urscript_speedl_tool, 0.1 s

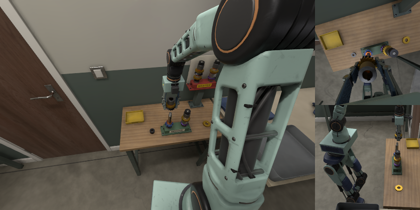R 74 489 467, 0 100 0, 99 0 15, 56. Base. Camera 750, 0 72 69, 100 0 0

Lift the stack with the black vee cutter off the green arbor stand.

speedl(in_tool([0.128, -0.063, 0.135, 0.00, 0.00, 0.00]), a=5)
rq_move(169)
set_base([0.000, 0.000, 0.00])
